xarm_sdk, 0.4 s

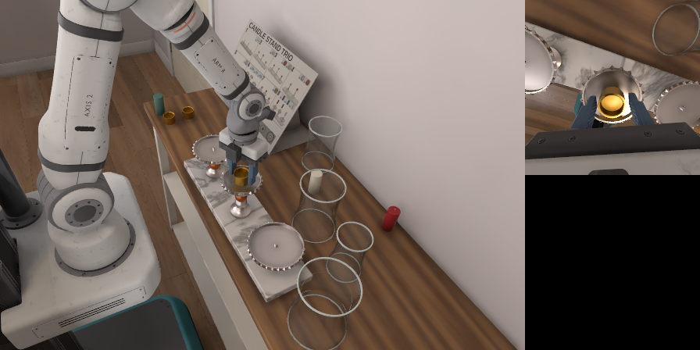R 426 42 168, 0 0 -100, 44 -90 0, 50. Base. Camera 117 -595 865, 36 62 -70, 89 -45 6
arm.set_servo_cartesian([426.1, 42.0, 168.2, -179.9, -0.2, 26.4])
arm.set_gripper_position(389)
base.move(0.0, 0.0, 0.0)

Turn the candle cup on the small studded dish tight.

arm.set_servo_cartesian([425.4, 42.0, 167.7, -179.9, -0.2, 71.7])
